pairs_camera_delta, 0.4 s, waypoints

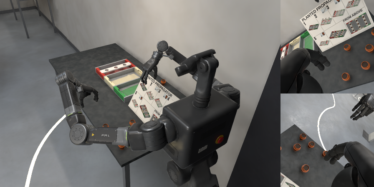R 62 -87 1495, -1 81 59, -78 36 -51, 68, tips 15 5 125, 24 88 125, 6 88 125, -10 40 66, -21 39 60. L -288 49 1333, 0 81 58, -71 41 -57, 72, tips 15 -3 124, 24 -90 126, 6 -90 125, -10 -40 66, -21 -39 60. Base. Camera 1157, 1 -81 -59

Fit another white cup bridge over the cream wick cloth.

R: position x=+126 y=-48 z=+94 rotation rx=+0.1 ry=+5.1 rz=+3.4 thumb thumb_x=+0 thumb_y=+0 thumb_z=+0 index index_x=+0 index_y=+0 index_z=+0 middle middle_x=+0 middle_y=+0 middle_z=+0 ring ring_x=+0 ring_y=+0 ring_z=+0 little little_x=+0 little_y=+0 little_z=+0 | L: position x=+1 y=+0 z=+0 rotation rx=+0.1 ry=+0.0 rz=+0.0 grip=-1 thumb thumb_x=+0 thumb_y=+0 thumb_z=+0 index index_x=+0 index_y=-1 index_z=+0 middle middle_x=+0 middle_y=-1 middle_z=+0 ring ring_x=+0 ring_y=+0 ring_z=+0 little little_x=+0 little_y=+0 little_z=+0 | base forward=+0 left=+0 turn_left=+0.0
